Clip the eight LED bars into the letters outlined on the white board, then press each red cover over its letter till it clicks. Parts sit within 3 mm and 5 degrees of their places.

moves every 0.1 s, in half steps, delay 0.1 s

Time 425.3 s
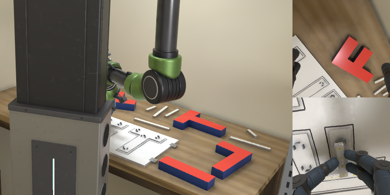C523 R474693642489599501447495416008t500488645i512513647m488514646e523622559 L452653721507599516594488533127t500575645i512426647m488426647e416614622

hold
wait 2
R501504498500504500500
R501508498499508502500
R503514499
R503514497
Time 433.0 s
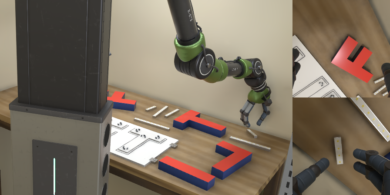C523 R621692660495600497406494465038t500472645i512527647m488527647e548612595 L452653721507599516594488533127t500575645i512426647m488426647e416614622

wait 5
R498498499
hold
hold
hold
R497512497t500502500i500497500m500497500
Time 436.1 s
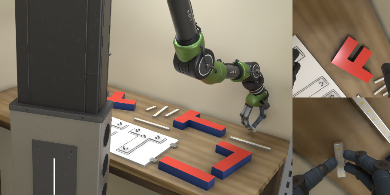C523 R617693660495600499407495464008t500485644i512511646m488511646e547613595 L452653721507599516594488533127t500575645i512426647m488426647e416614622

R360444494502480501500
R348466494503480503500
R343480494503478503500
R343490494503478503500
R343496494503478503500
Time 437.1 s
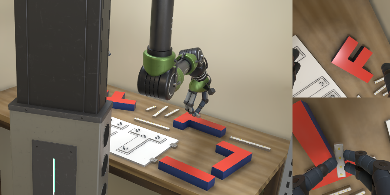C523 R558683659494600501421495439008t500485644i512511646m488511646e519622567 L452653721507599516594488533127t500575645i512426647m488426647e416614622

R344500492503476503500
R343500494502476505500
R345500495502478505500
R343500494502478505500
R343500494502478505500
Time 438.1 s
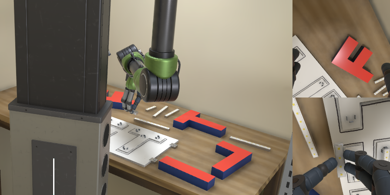C523 R496685657490599501444495418008t500485644i512511646m488511646e520622560 L452653721507599516594488533127t500575645i512426647m488426647e416614622

R425552497501488503500
R459540496
hold
R494508498
hold
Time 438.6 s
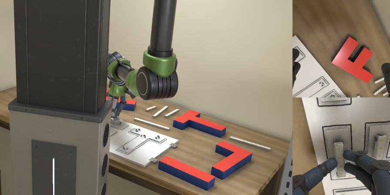C523 R484693657489599501449495414008t500485644i512511646m488511646e519622565 L452653721507599516594488533127t500575645i512426647m488426647e416614622

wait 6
R503498499
hold
hold
hold
R501506498500502500500
R499512497
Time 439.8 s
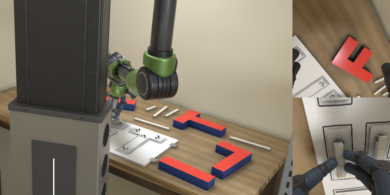C523 R484693657489599501449495414008t500485644i512511646m488511646e518622565 L452653721507599516594488533127t500575645i512426647m488426647e416614622

R499516497
R501516498
R503512497
R506510496
R501508496495500490500
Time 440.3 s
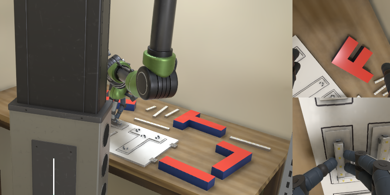C523 R484696657489599501448495414008t500485644i512511646m488511646e518622565 L452653721507599516594488533127t500575645i512426647m488426647e416614622

R498508499489500482500
R498506499489500482500
hold
R501502498
hold
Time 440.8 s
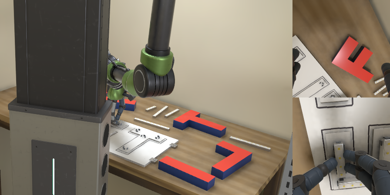C523 R484697657497600496448495415008t500485644i512511646m488511646e516622569 L451653721507599516594488533127t500575645i512426647m488426647e416614622

hold
hold
R501498496t500511496i500490496m500490496
R501496496t500504499i500497499m500497499
Rt500499500i500501500m500501500
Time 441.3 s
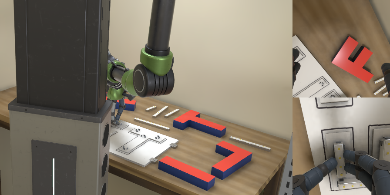C523 R484697657497600496448495415008t500485644i512511646m488511646e516622570 L452653721507599516594488533127t500575645i512426647m488426647e416614622

R501494498t500498500i500502500m500502500
R501486498t500497500i500503500m500503500
R501478498t500497500i500504500m500504500
R501480498
Rt500499500i500505500m500505500
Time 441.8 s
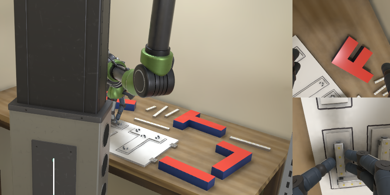C523 R484696657498600496448495415015t500482645i512514647m488514647e516622569 L452653721507599516594488533127t500575645i512426647m488426647e416614622

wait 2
Rt500499501
hold
R501498498t500503500i500496500m500496500
R501494498t500505500i500495500m500495500
R501492498t500505500i500495500m500495500
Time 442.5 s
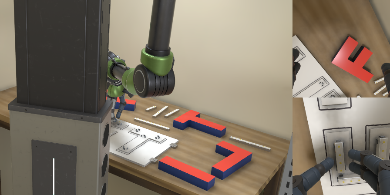C523 R484694657498600496448495415021t500480646i512519647m488518647e516622569 L452653721507599516594488533127t500575645i512426647m488426647e416614622

Rt500505500i500495500m500495500
R500496500497500501500t500505500i500495500m500495500
R500502500t500503499i500497499m500498499
R500504500t500508497i500493498m500494498
R500508500500502500500t500503499i500498499m500497499
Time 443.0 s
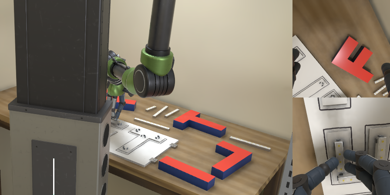C523 R484693657497600495448494415007t500488645i512512647m488511647e516622569 L452653721507599516594488533127t500575645i512426647m488426647e416614622

R501510498t500508497i500494498m500493498
R501518498t500511495i500491496m500491496
R499524497t500500501i500499500m500500501
R499524497t500493503i500504502m500505502
R501528498t500492504i500506503m500506503
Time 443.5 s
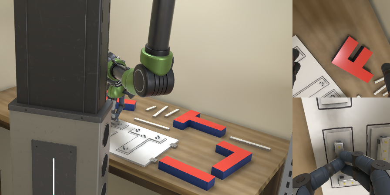C523 R484696657497600495447494415000t500497642i512505644m488505644e516622570 L452653721507599516594488533127t500575645i512426647m488426647e416614622

R501530498t500490505i500507504m500507504
Rt500488505m500508504
Rt500487506i500508505m500509505
Rt500485506i500509505
Rt500483507i500510506m500510506
Rt500482507i500511506m500511506
R499526497t500475507i500517506m500517506
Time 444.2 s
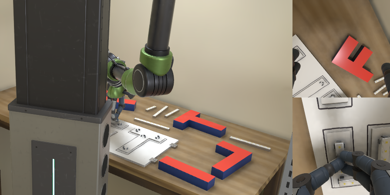C523 R484696657497600495448495415000t500496642i512506644m488506644e515622571 L452653720507598516594488533127t500575645i512426647m488426647e416613622

R499510497t500468506i500524505m500525505
R501490498500502500500t500465506i500526505m500527505
R504472499500514500500t500478503i500526504m500527504
R511444506502530501500t500505498i500504499m500504499
R520442509504558501500t500514497i500492497m500492497
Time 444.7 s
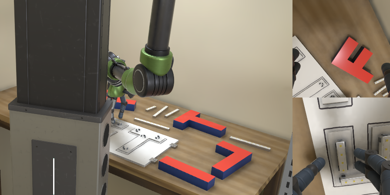C523 R484694658497600495444494417049t500465648i512530649m488531649e516622570 L452654721507599515594488533127t500575645i512426647m488426647e416614622

R530452517505584504500t500513498i500489498m500488498
R536466525509602505500i500492499
R539478528510610508500t500503499m500496499
R538486530512612508500
R541490529515612512500
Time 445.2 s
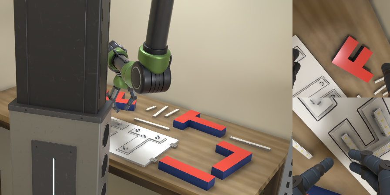C523 R490686662492600503407494463023t500479646i512520647m488520647e514622575 L452653721507599516594488533127t500575645i512426647m488426647e416614622

R539490528516612514500
R540492526517612517500
R540492526517612519500
R540492526516610522500
R541494529513610524500
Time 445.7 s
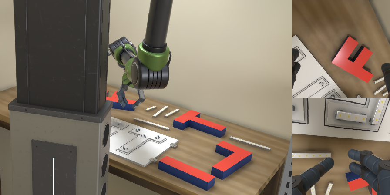C523 R498684669491597522409483537022t500480645i512519647m488519646e513621581 L452653721507599516594488533127t500575645i512426647m488426647e416614622

R541494529510610527500
R541496529505610527500
R539496528503610528500
R538496530499610527500
R538498530495610528500
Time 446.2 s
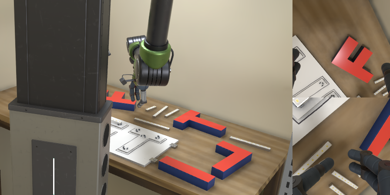C523 R506684675494594533464467587022t500480645i512519647m488519646e515620586 L452653721507599516594488533127t500575645i512426647m488426647e416614622

R538502530491610526500
R540502531487610525500
R540504531483612524500
R540504531481612523500
R538504532480612521500
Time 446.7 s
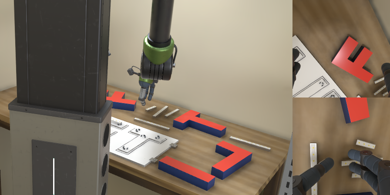C523 R514684682502596527540474588022t500480645i512519647m488519646e518618595 L452653721507599516594488533127t500575645i512426647m488426647e416614622

R538504530479610518500
R538506530480610514500
R538506530481612512500
R538506530482612511500
R536508530482612509500
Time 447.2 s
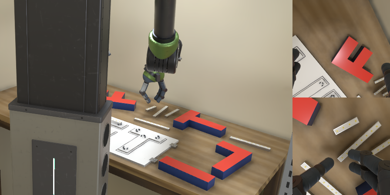C523 R521686688506599511593491536022t500480645i512519647m488519646e523614603 L452653721507599516594488533127t500575645i512426647m488426647e416614622

R536510531487612506500
R536518530490608503500
R528528522495590502500
R522534516497566501500
R512528508500538500500
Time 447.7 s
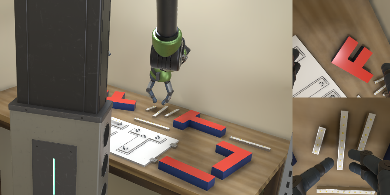C523 R528690694505600498594495466022t500480645i512519647m488519646e526612606 L452653721507599516594488533127t500575645i512426647m488426647e416614622

hold
hold
hold
hold
hold
R501514498
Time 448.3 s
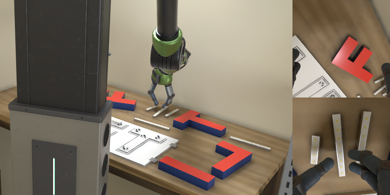C523 R529693695505600497589494456022t500480645i512519647m488519646e526612607 L452653721507599516594488533127t500575645i512426647m488426647e416614622

R501528498
R501538498502502501500
R498540499
R499532497
R499522497
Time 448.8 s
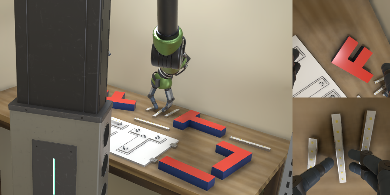C523 R530698695505600497589495455022t500480645i512519647m488519646e527611608 L452653721507599516594488533127t500575645i512426647m488426647e416614622

hold
hold
hold
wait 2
R501500498t500503500i500495499m500497500
Rt500504500i500494499m500496500
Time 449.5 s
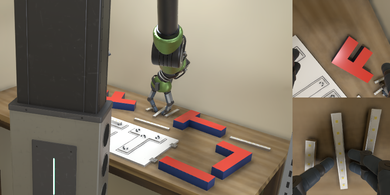C523 R529701695504600498589495455022t500480645i512519647m488519646e527611610 L452653721507599516594488533127t500575645i512426647m488426647e416614622

hold
Rt500504500i500495500m500496500
Rt500504500i500496500m500496500
Rt500504500i500496500m500496500
Rt500499500i500501500m500496500
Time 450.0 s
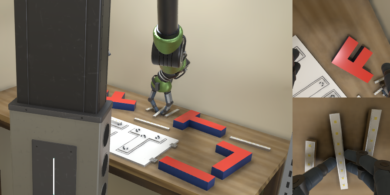C523 R529701695504600498589495455012t500484645i512513647m488514646e527611610 L452653721507599516594488533127t500575645i512426647m488426647e416614622

Rt500502499i500498499m500499499
Rt500509496i500493497m500494497
R499500497t500515493i500488495m500490495
Rt500517493i500487495m500488496
Ri500487495m500489496
Rt500515494
Rt500514494m500488495
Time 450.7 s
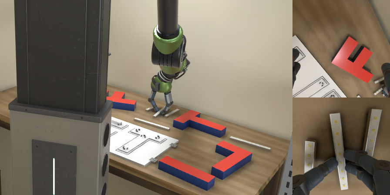C523 R529701695504600498589495455008t500487644i512512646m488513646e527611610 L452653721507599516594488533127t500575645i512426647m488426647e416614622

hold
hold
R498474493
R494448485
R485428457
R476422424498502499500
